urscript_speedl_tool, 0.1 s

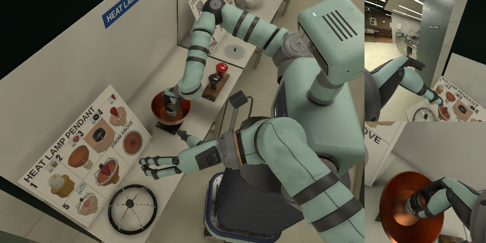R -43 814 629, 0 100 -2, -67 2 74, 47, tips 13 10 105, 18 70 105, 3 70 105. L -34 421 221, -67 53 52, 66 13 74, 81, tips 13 10 103, 18 -89 104, 3 -89 105. Base. Camera 935, 0 83 56, 100 0 0

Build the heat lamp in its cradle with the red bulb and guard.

speedl(in_tool([0.007, -0.003, 0.015, -0.01, 0.02, -0.04]), a=5) # right
rq_move(152) # right
set_thumb([0.000, 0.000, 0.000]) # right
set_index([0.000, 0.000, 0.000]) # right
set_middle([0.000, 0.000, 0.000]) # right
speedl(in_tool([0.000, 0.000, 0.000, 0.00, 0.00, 0.00]), a=5) # left
rq_move(0) # left
set_thumb([0.000, 0.000, 0.000]) # left
set_index([0.000, 0.000, 0.000]) # left
set_middle([0.000, 0.000, 0.000]) # left
set_base([0.000, 0.000, 0.00])
